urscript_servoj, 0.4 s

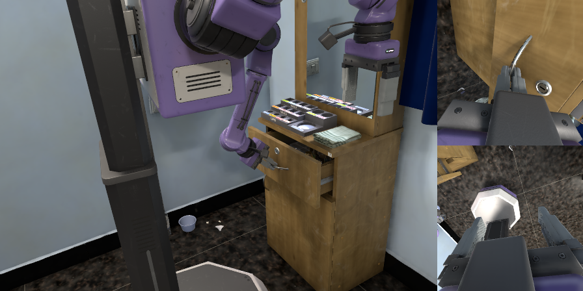R joints 154 47 26 135 -46 -69 77, 366 -214 919, 0 0 -100, 0 -100 0, 94. L joints 77 -6 -1 102 -12 83 72, 374 246 557, 71 11 -70, 69 11 71, 7. Torso joints 699. Base. Camera -116 -764 1159, 26 87 -41, 94 -33 -9
servoj([2.6792, 0.8149, 0.4549, 2.3521, -0.8100, -1.2114, 1.3435]) # right
rq_move(0) # right
servoj([1.3353, -0.1093, -0.0127, 1.7781, -0.2144, 1.4558, 1.2566]) # left
rq_move(235) # left
set_torso([0.699])
set_base([0.000, 0.000, 0.0000])

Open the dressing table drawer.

servoj([2.6816, 0.8174, 0.4525, 2.3554, -0.8131, -1.2104, 1.3445]) # right
servoj([1.1730, -0.1856, -0.0051, 1.8833, -0.2796, 1.7822, 1.1794]) # left
rq_move(254) # left
